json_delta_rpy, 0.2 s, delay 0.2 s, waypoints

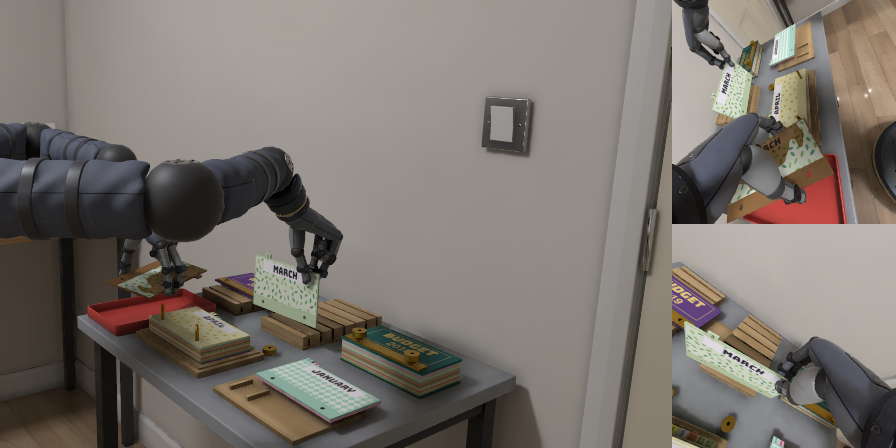R 668 -129 137, 0 3 -100, 98 19 1, 0, tips 14 41 124, 22 53 125, 5 54 125, -10 43 56, -22 42 51. L 444 83 95, -10 9 -99, -62 78 14, 91, tips 14 6 124, 24 -100 125, 7 -101 126, -10 -42 56, -22 -41 51. Base. Camera 104 -1150 482, 50 84 -21, 86 -51 4

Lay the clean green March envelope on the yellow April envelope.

{"right": {"position": {"x": -34.5, "y": 20.3, "z": 30.0}, "rotation": {"roll": -2.7, "pitch": 12.2, "yaw": -0.8}, "thumb": {"thumb_x": 1.6, "thumb_y": 20.0, "thumb_z": -8.1}, "index": {"index_x": -1.7, "index_y": -11.1, "index_z": -4.8}, "middle": {"middle_x": -0.3, "middle_y": -8.3, "middle_z": -4.2}, "ring": {"ring_x": -0.4, "ring_y": -0.5, "ring_z": -0.4}, "little": {"little_x": 0.5, "little_y": -0.5, "little_z": 0.8}}, "left": {"position": {"x": -9.1, "y": 63.4, "z": -30.0}, "rotation": {"roll": 0.4, "pitch": 3.3, "yaw": -24.8}, "grip": 0.80, "thumb": {"thumb_x": 2.0, "thumb_y": -19.0, "thumb_z": 2.0}, "index": {"index_x": -0.8, "index_y": 12.0, "index_z": 2.0}, "middle": {"middle_x": -1.0, "middle_y": 8.0, "middle_z": 1.0}, "ring": {"ring_x": -0.2, "ring_y": -0.2, "ring_z": -0.4}, "little": {"little_x": 0.0, "little_y": -1.0, "little_z": -1.0}}, "base": {"forward": 0.0, "left": 0.0, "turn_left": -0.1}}
